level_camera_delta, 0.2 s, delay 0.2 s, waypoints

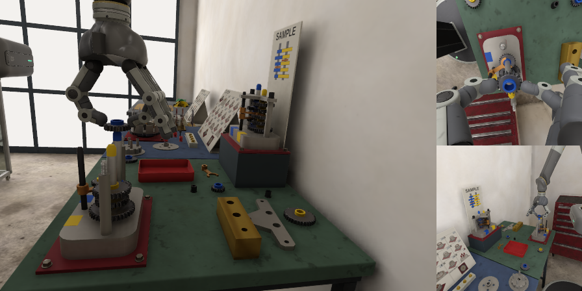R -184 97 485, 3 100 0, 100 -3 -1, 38, tips 0 -32 159, 30 97 176, 0 30 160, -30 99 175. Base. Camera 300, 2 25 97, 100 -8 0

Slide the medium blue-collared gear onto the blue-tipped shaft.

R500525500500501500485t500509496i500500500m500485493r500500500 B500500500
